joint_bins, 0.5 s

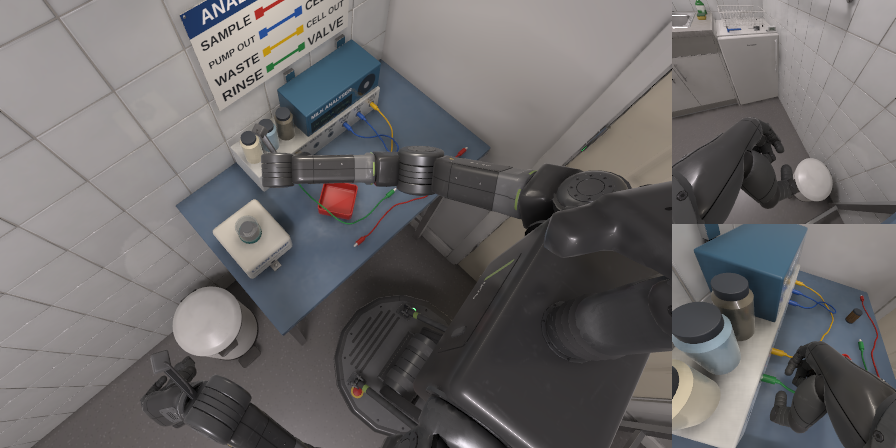R joints 55 4 -55 59 15 -107 151, 582 -126 64, 39 8 -92, -27 -94 -20, 14, tips 17 27 107, 17 68 108, 6 44 75, -10 40 66, -21 39 60. L joints 10 23 14 131 7 -105 83, 422 383 198, 53 -28 -80, -25 -95 17, 9, tips 18 -30 107, 17 -65 108, 6 -44 74, -10 -40 66, -21 -39 60. Torso joints 369. Base. Camera 180 211 958, 22 -30 -93, -79 -61 1

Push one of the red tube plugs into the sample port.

128 129 128 131 129 125 128 39 128 128 128 128 128 128 128 128 128 128 128 128 128 128 128 128 128 128 128 128 128 128 25 128 128 128 128 128 128 128 128 128 128 128 128 128 128 128 128 128 128 128
